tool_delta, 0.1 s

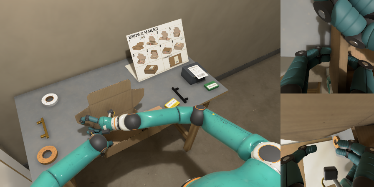R -247 796 524, -95 30 8, 30 95 -2, 46, tips 0 -33 130, 12 31 131, -12 28 131. L -188 921 473, -14 92 36, 87 -6 49, 4, tips 0 23 131, 12 2 128, -12 2 129. Base. Camera 930, 1 74 68, 100 -1 0

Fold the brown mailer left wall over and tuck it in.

R502520507503501500510t500500501i500504501m500519499 L500501499499500500496t500484491i500514488m500511492
